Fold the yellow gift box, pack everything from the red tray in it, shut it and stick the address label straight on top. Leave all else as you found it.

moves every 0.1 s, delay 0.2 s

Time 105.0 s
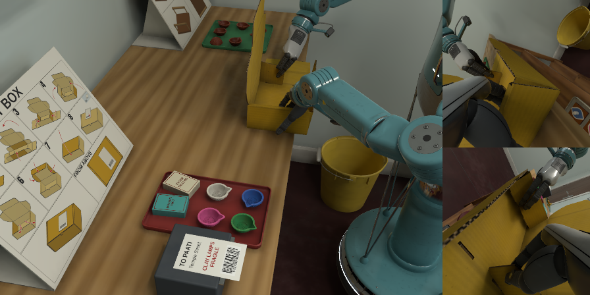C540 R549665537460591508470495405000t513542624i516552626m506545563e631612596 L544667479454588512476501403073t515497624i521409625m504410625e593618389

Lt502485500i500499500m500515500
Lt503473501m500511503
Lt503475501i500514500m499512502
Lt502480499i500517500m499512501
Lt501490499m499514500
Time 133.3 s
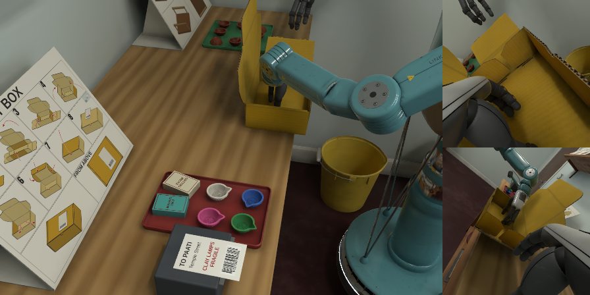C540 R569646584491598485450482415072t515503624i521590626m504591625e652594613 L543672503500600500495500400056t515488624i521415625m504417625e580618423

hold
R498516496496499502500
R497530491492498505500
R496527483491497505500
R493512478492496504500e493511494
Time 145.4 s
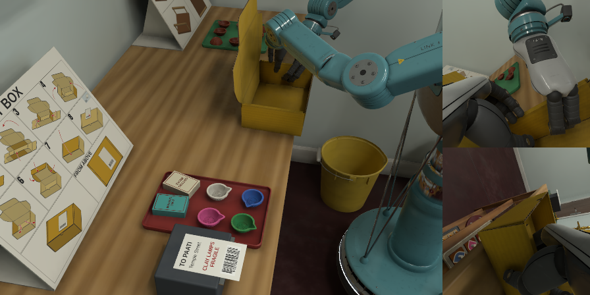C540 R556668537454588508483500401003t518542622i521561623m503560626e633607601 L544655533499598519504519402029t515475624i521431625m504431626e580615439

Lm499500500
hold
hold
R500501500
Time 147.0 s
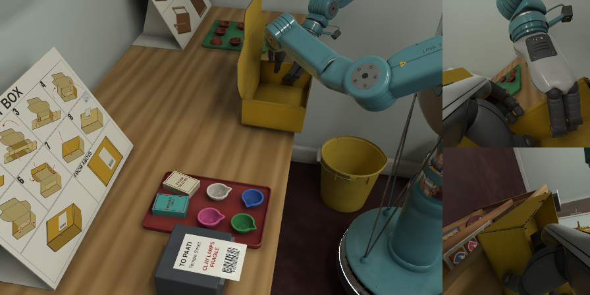C540 R556668537454588508483500401013t518537622i521566624m503565626e633607601 L544656533500597522503522403031t515476624i522428626m505431625e580616439

Ri500495499 Li498505500
Rt498494502i500499501m500502500
Rt498493502i500502501 Li498506499
R497502502
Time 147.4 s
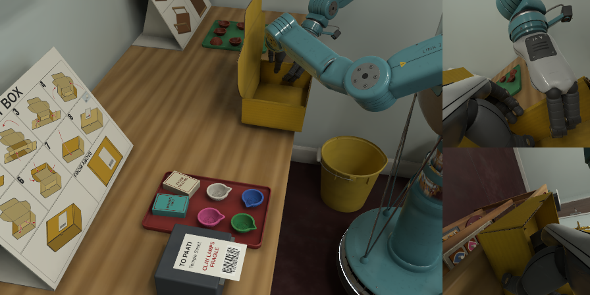C540 R556668537454588508483500401012t518537622i521562623m503565626e633607601 L544656533500597522503522403031t515476624i521428626m505431625e580616439

Li499505500
hold
hold
R499488501500501500500 L499520495i500503500
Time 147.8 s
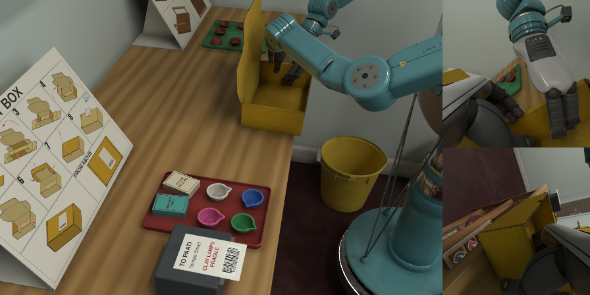C540 R556668537454588508483500401020t516530624i521564624m503567626e633607601 L544656533500597522503522403029t515476624i520431625m505431625e580616439

R499475501
R498470502
R500472502498500498500 Li500504500
R504478505494499495500t499499500m501500499
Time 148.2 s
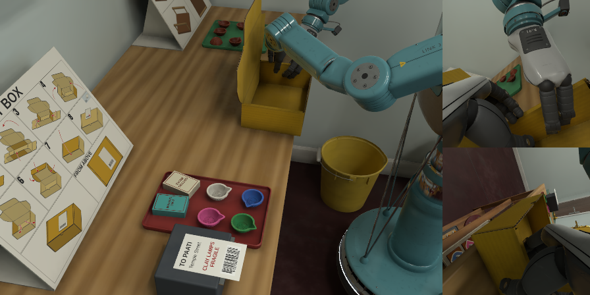C540 R556661538453588508482500402021t516530624i521564624m503567626e633604603 L544656533500598522503522403030t515476624i520430625m505431625e580616439

R507483508491497492500 Li501505501
R508490510490497490500i500500501
R507495508491497491500t500499501i500501501
R504504506494498494500t500498501 Li500505500
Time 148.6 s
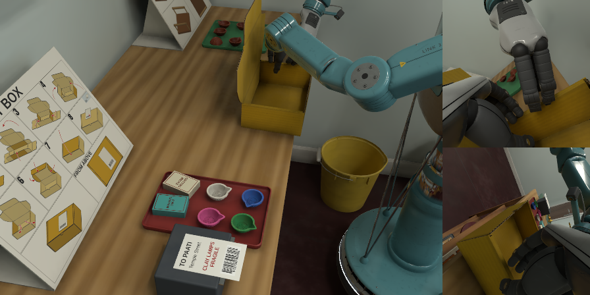C540 R559652539460592499484493402021t516529624i521564624m504567625e636600606 L544656533499597522504522403030t515476624i521430626m505431625e580616439

R501511503i500501500 L500521496
R500514502 Li499507499
R499514502 Li499508498
R499514503 Li499509498m499498500
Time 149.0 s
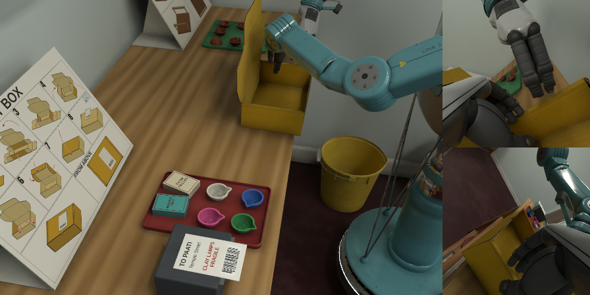C540 R561654541467594492486487402023t516528624i521565625m504567625e637601606 L544656533499598522504522403031t515476624i522428627m505432625e580616439

R499518504i500502501
R499518505i500502501 Li499510498
Li500511498m500498501
Ri501503502 Li500512498m500497501
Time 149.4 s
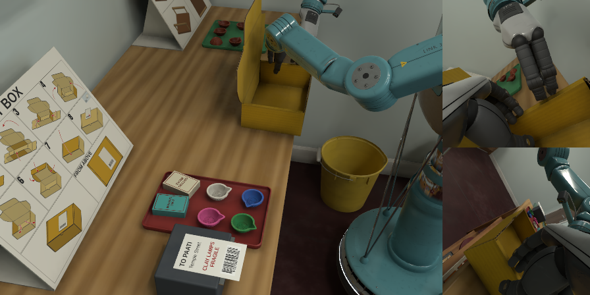C540 R561655541466593490486484402023t516528625i521565624m504567625e638602606 L544656533499598522504522403031t515476624i521427626m504432625e581616439

Li500512498
Li500513498m500497502
R498511503 L499512497m500496502
R498498503504501499500 L499500498i499514497
R495492499506501502500 L500488500
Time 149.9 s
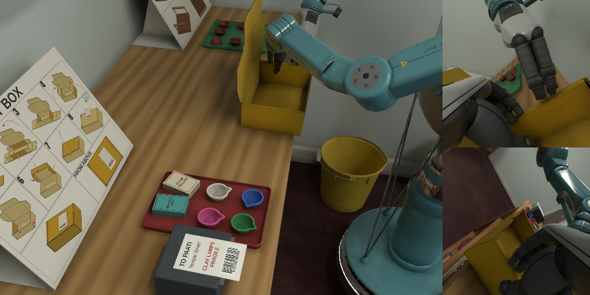C540 R561655541466593489486484402024t516528625i521566625m504567625e638602606 L544656533499598522504522403031t515476624i521428626m504432625e580616439

R491492493509502506500e492490500 L501477501i499515497
R490497489510503509500i500499499 L502476502i500499500m500499500
R490505489510504509500i500498499 Li501491502m500502499
R491514492508503507500 Li501490502
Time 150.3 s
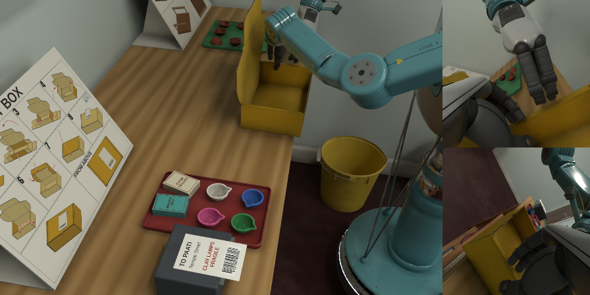C540 R558652540462592499485492401025t516528625i522568626m504567625e635599606 L544650533499598518504518402026t515476624i520442623m504428626e578613439

R495521495504501505500 L499500500
R499527499502500502500
R501530500
R500523501
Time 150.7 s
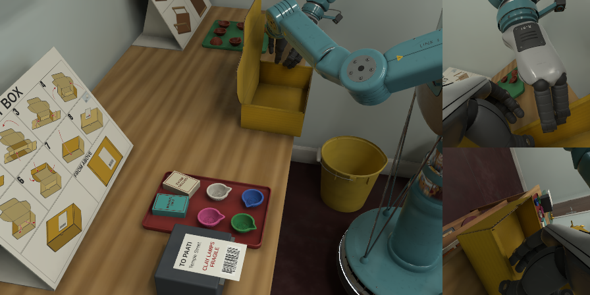C540 R555659538454588508482499402024t516527625i521567625m504567625e633603603 L544648533499598517504517402029t515476624i521432625m504430625e578612439

R500512501i499499500
hold
hold
hold
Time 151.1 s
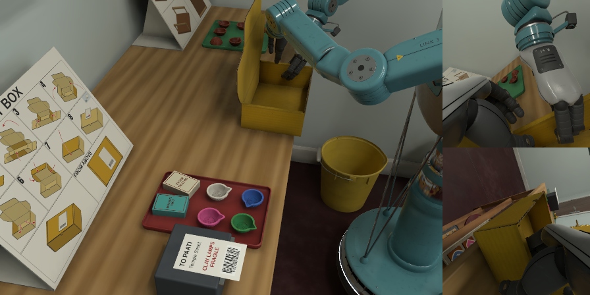C540 R555666538454588508482500402024t516527625i521567625m504567625e633605602 L544648533499598517504517402030t515476624i521431625m504430625e578612439

hold
hold
R501500499
Ri501499500
Ri501500500
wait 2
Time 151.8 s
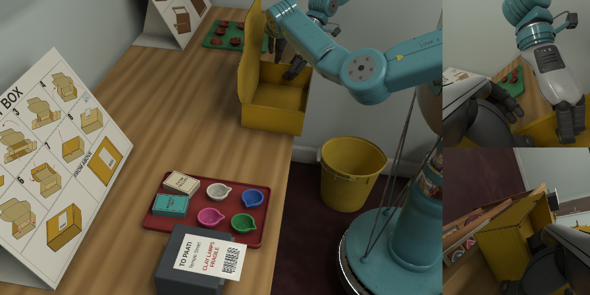C540 R555666538454588508482500402024t516527625i521566626m504567625e633606602 L544648533499598517504517402030t515476624i521431625m504430625e578612439

Rt500505500i500495500m500495500 L499501481497502500500e495497485
R500499500 L497500462493503500500
Rt500505500i500499500 L495500451491504500500
Rt499505500m500495500 L496500451491504500500
Rt499505500m500495500 L496501452491504500500
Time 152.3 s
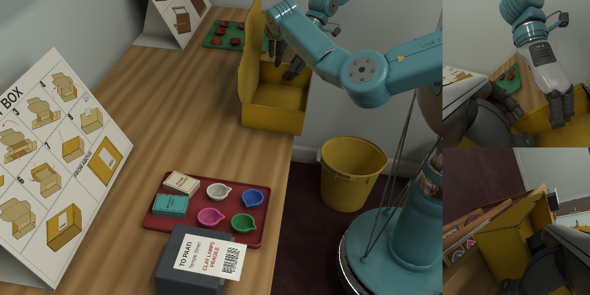C540 R555666538454588508482500402016t516531625i521563626m504563625e633605602 L543648523500599511501511401030t515476624i521431625m504430625e576611430

Rt500505500m500498500 L497501455491504500500
Rt500505500m500502500 L498500471
Rt500501500i500499500m500499500
Rt501510497i499493498m500496499 L500500499499500499500
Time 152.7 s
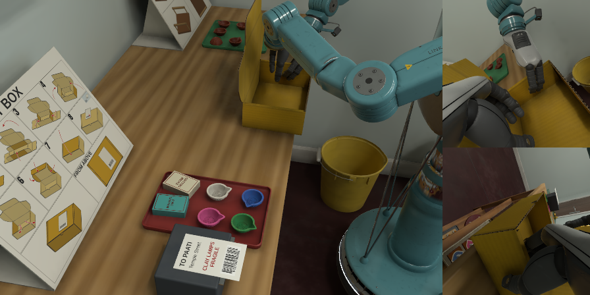C540 R555666538454588508482500402011t515536625i522565626m504559625e633605602 L542648503499600500496499400030t515476624i521431625m504430625e575610419

Rt502518492i499487496m500492497
Rt503524489i499484494m500490496
Rm501490495 B502503500
Rm501489495 B509510500
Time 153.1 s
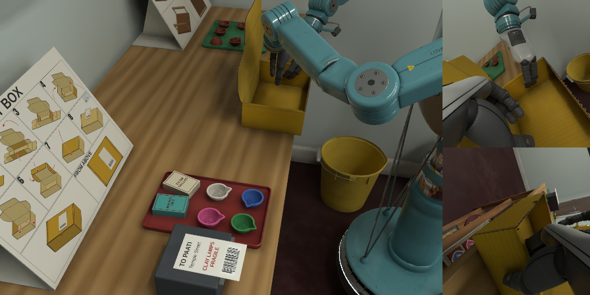C540 R555666538454588508482500402004t515540624i521560624m504559625e633605602 L542648502500600498495498400030t515476624i521431625m504430625e575609419

B519520501
B528529501
B534537501
B539542501
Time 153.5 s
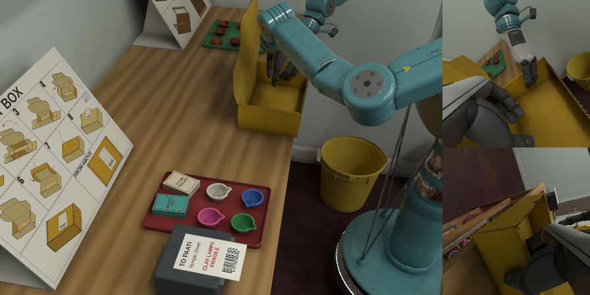C540 R549666533453588508482500402004t516541623i521560624m505559625e624605596 L536648498500600498496498400030t515476624i521431625m504430625e566609413

B541544502
B540543502
B536539501
B530533501
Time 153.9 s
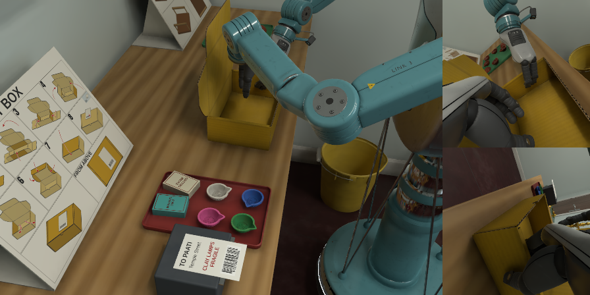C540 R528666518454588508483500401004t516541624i521560624m505559625e603605581 L514648482500600498496498400030t515476624i521431625m504430625e546609398

B522525501
B513515500
hold
hold
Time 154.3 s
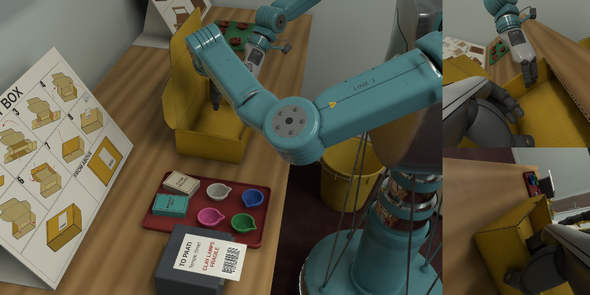C540 R513666507454588508483500401004t516541624i521560624m505559625e590605572 L499648471500600499496499400030t515476624i521431625m504430625e533609389

hold
Rt501521490
hold
hold
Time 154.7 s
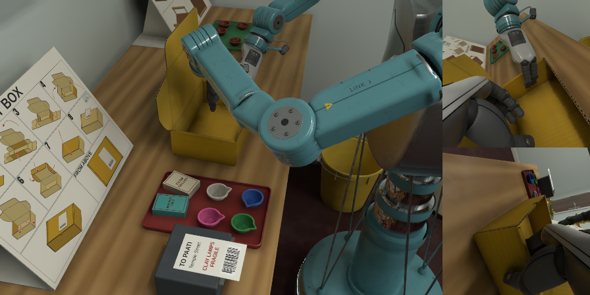C540 R513666507454588508483500401004t516541623i521560624m505559625e590605572 L500648472500600498496498400030t515476624i521431625m504430625e533609389

hold
Rt500514494i500491497m500493497 L495500481500499500500t500504500i500496500m500497500
R500499500t500503499i500498499m500498499 L490499461500497500500t500509500i500490500m500491500
Rt500499500i500501500m500501500 L488499450500496500500t500514500i500485500m500486500
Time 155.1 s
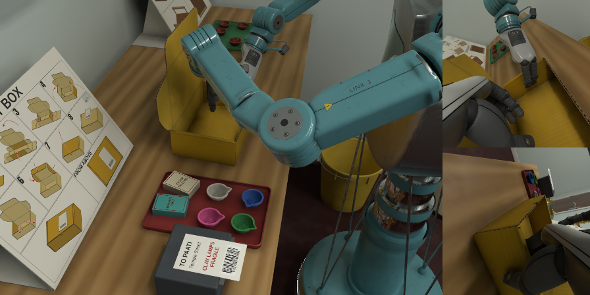C540 R513666507454588508483500401004t516540623i521560624m504558625e590605572 L499648469500600498497498400031t515476624i522431625m504430625e533610387

Rt500499500i500502500m500502500 L488500451500497500500t500514500i500486500m500486500
Rt500499500i500502500m500502500 L488500452500497500500t500510500
R500498500t500498500i500502500m500503500 L488500452500497500500
R500487500t500490500i500508500m500506500 L489500453500497500500
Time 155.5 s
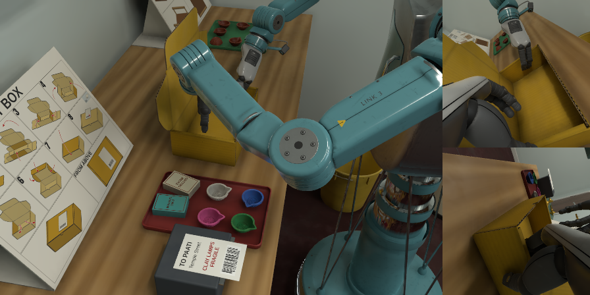C540 R513665507454588508483500401009t516538624i521562624m504561625e590605572 L494648449500600499502499400061t515491625i522415625m504415625e537609372

R500474500t499488500i500508501m500506500 L492501454500496499500
R500469502500501500500t499491500i500505501 L501504457500495499500
R500471503499503499500i500500501 L512508461500493500500
R502476505497506498500i500497500 L523512466501491500500
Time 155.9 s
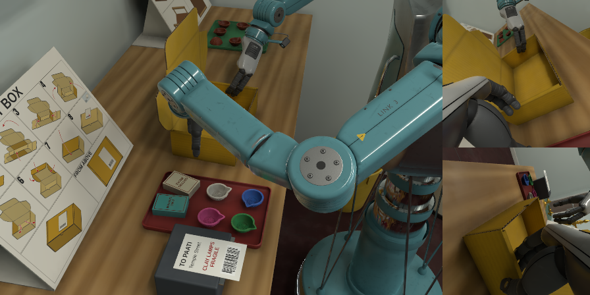C540 R513657508453588508482500402026t515527624i521570625m504567625e590602574 L491648429500600499508499400064t515493625i522414625m504413625e543608359

R502480508495510497500 L528516470501491500500e532495461
R503485511493513496500i500499500 L523523480500493500500
R502488513492515495500 L514527489500495500500
R503490515492516495500 L506520496
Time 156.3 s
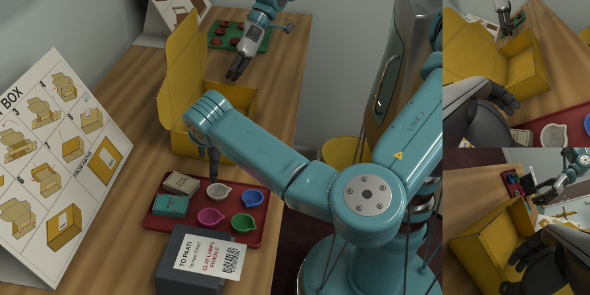C540 R514648510458590508470494405026t515526624i521567625m504567625e593599577 L501655417500600500519500402064t515493625i522414625m504413625e555607344

R503489515492516495500
R503489514492516495500
R503489514492516495500
R503490515493516495500
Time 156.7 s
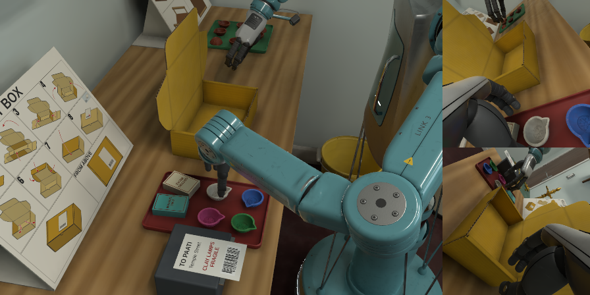C540 R515643516467594506448487416026t515526624i521568626m504567625e598597580 L502660416500600500521500402064t515493625i522414625m504413625e557608343

R504489514493515495500
R504489514492516495500
R503490514492516495500
R503490515492516495500
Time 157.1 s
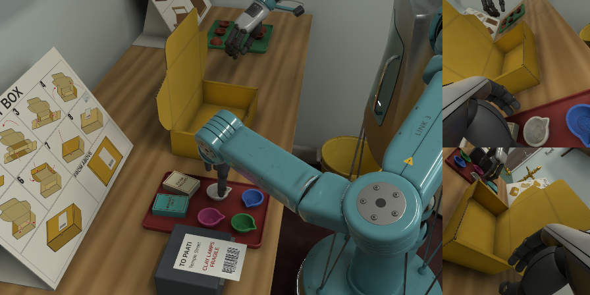C540 R517639522475597502429483432026t515526624i521568626m504567625e603595582 L502660416500600500521500402064t515493625i522414625m504413625e557608343

R503489515492516495500
R504489514492516495500
R504490513493514495500
R502494509496509497500
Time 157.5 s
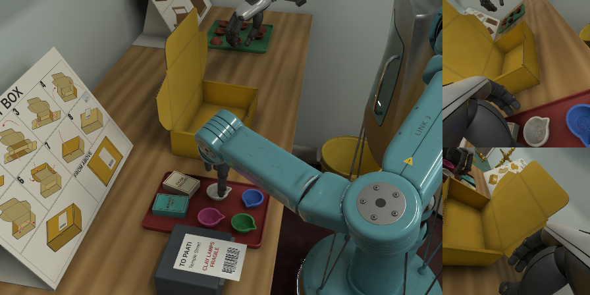C540 R519635528482598495414482452026t515526624i521568626m504567625e607593584 L502660416500600500521500402064t515493625i522414625m504413625e557608344

hold
hold
hold
hold
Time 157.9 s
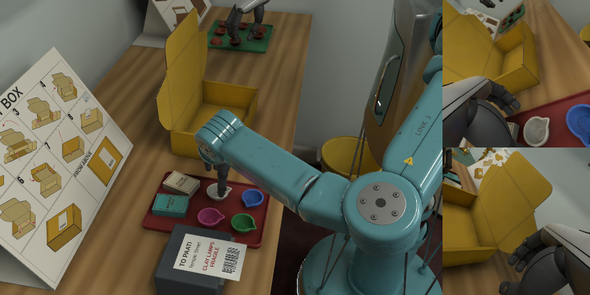C540 R519633530484598493410482460026t515526624i521568626m504567625e609592585 L502660416500600500521500402064t515493625i522414625m504413625e557608344

hold
L501499501
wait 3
Rt500503501i500494500m500495500 L500508501t500494500i500506500m500506500
L501515502t500489500i500511500m500511500
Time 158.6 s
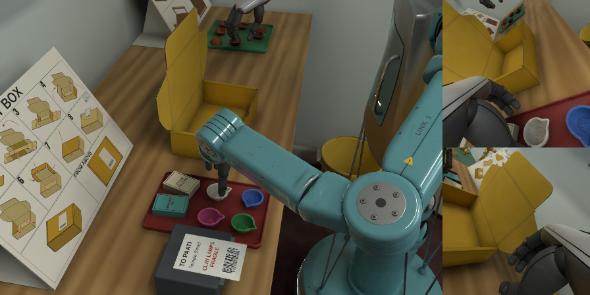C540 R519633530484598493410482460026t515526624i521568626m504567625e609592585 L503660416500600500521500402064t515493625i522414625m504413625e557608343

Rt500504500i500494500m500495500 L502518503t500497500i500502500m500501500
Rt500505500i500494500m500495500 L501517503t500493500i499504500m500502500
Rt500505500i500494500m500495500 L500515501500499500500t500498500i500504500m500504500
Rt500505500i500494500m500495500 L500511500t500497500i500505500m500505500
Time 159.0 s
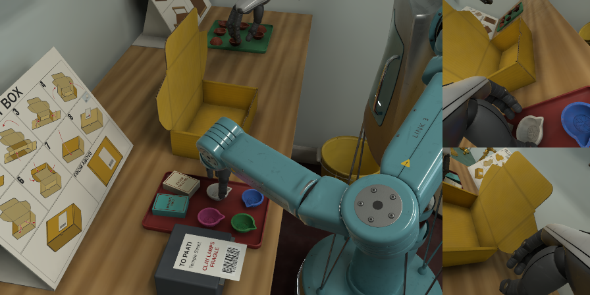C540 R519633530484598493410482460016t515530624i521561626m504561625e609592585 L503666417500600500521500402052t515486625i521420625m504419625e557611345

Rt500505500i500493500m500495500 L500506500t500497500i500504500m500505500
Rt500505500i500494500m500495500 Lt500495499i500503499m500501499
Rt500505500m500495500 Lt500490498i500506499m500502499
Rt500505500m500495500 Lt501486498i500508499m500503499
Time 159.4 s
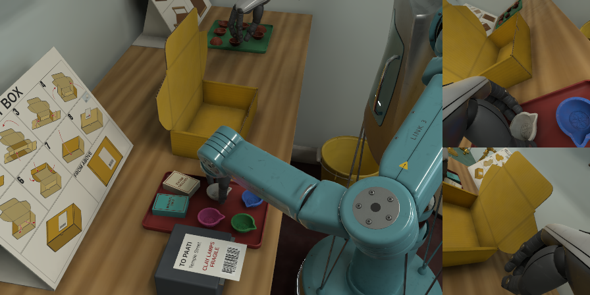C540 R519633530484598493410482460003t515536625i521553626m504555626e609592585 L503669417500600500522500402043t515483625i521425625m504424625e558612346

Rt500505500 Lt501488498
Rt500504499i499497499m500498499 Lt501488498i499509498m500505499
Rt501506498i499495498m500498499 Lt501489499i499508499
Ri499496498 L500497500t501491499i499507499m500504500
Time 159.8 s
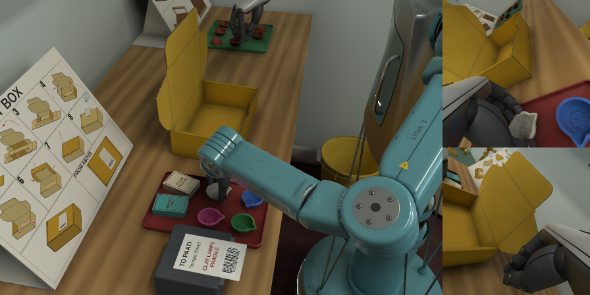C540 R519633530484598493410482460000t515541625i521551626m504550625e609592585 L503669417500600500522500402041t515481624i522425625m504424625e558612346

Rt500504499i500497499 L500481500t501492499i500506500m500503500
Ri500497499 L499463501500501500500t501493499i500505499m500501500
L492457506500503500500t501495499i500504499
Rt501503499 L484462512500504500500t500496499i500503499
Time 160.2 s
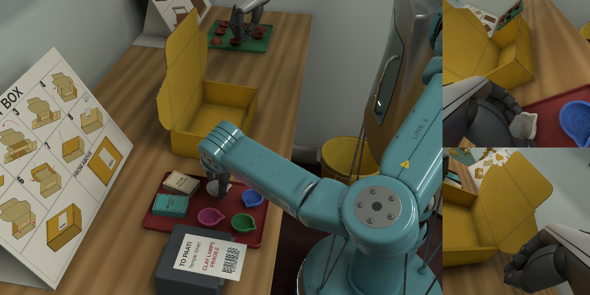C540 R519633530484598493410482460000t515541624i521551626m504550625e609592585 L503662418500600500522500402041t515481624i521425626m504425625e557609344

L475471521500507500500t500497500i500502500m501500500
L470478529500509500500t500496500i500503500m501501500
L476485539500509499500t501493499i499505499m500502499
L488491546500507500500i499505499
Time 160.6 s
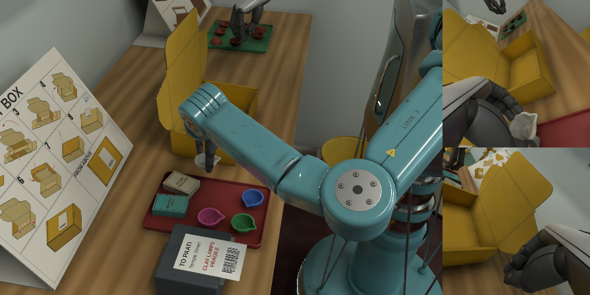C540 R519633530484598493410482460000t515541624i521551626m504550625e609592585 L494649425500600500512500401043t515482625i522425625m504424625e546608354

L499495552500505501500
L506497555500503501500
L509499557500502500500t500492499i500505499
L509500557500502500500t500491499i500506499m501502500e487499539
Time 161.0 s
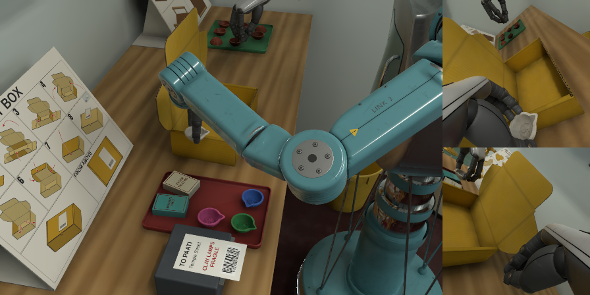C540 R519633530484598493410482460000t515541624i521551626m504550625e609592585 L492646446500600500504500400042t515482624i521426625m504425625e537609371

L509499556500503500500
L509500556500503501500
L508505555t501492499
L505511553501502500500
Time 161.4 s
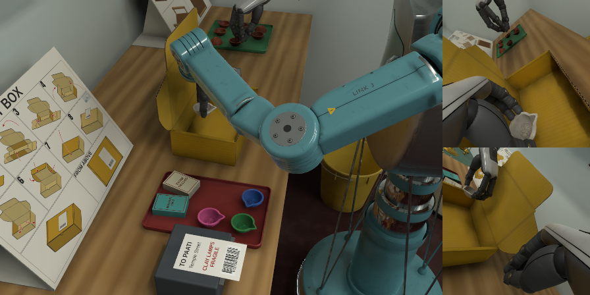C540 R519633530484598493410482460000t515541624i521551626m504550625e609592585 L495646470500600499500499400041t515482624i521426625m504425625e532608389

L503521544t501493500i500504500
L501530533
L500539517t501494500
L500542505t501495499m500501500
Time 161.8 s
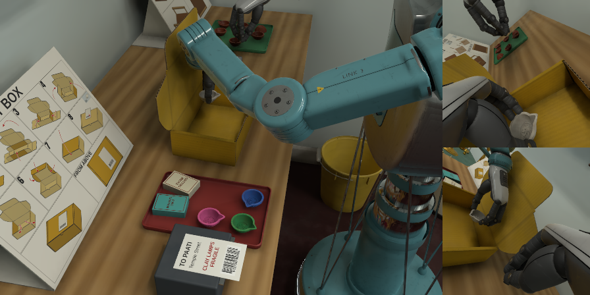C540 R519633530484598493410482460000t515541624i521551626m504550625e609592585 L497654489501600500498500400042t515482625i522425625m504425625e533609407

Ri500498499 L500535500500500501500t500496499i499503500
L500522499t500497499
L500510500i499502500
Ri500497499 Lt500498500
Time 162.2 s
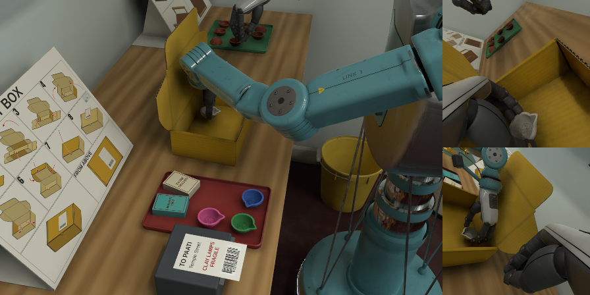C540 R519633530484598493410482460000t515541624i521551626m504550625e609592585 L497668490500600500498500400042t515482625i521425626m504424625e537613411

hold
Lt501497500
Ri499497499
Li500502499
